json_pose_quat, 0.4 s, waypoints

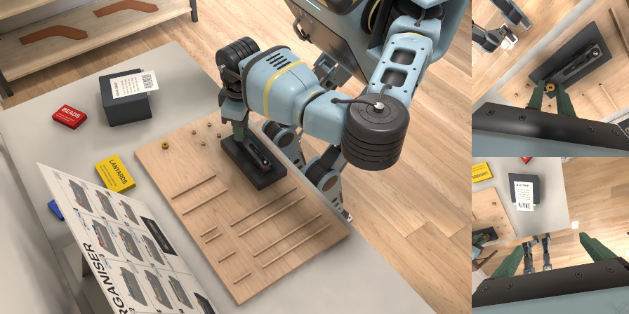R 438 -249 339, 0 0 -100, 0 -100 0, 110. L 418 128 73, 0 0 -100, 79 61 0, 24. Base. Camera 800 732 860, -33 -54 -78, -84 55 -3
{"right": {"position": [0.438, -0.249, 0.339], "rotation": [0.000, -1.000, 0.000, 0.000], "gripper": 0.110}, "left": {"position": [0.418, 0.128, 0.073], "rotation": [0.001, -0.443, -0.897, 0.001], "gripper": 0.024}, "base": [0.000, 0.000, 0.000]}

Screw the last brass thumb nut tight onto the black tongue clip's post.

{"left": {"position": [0.456, 0.101, 0.103], "rotation": [0.000, -0.274, -0.962, 0.001]}}
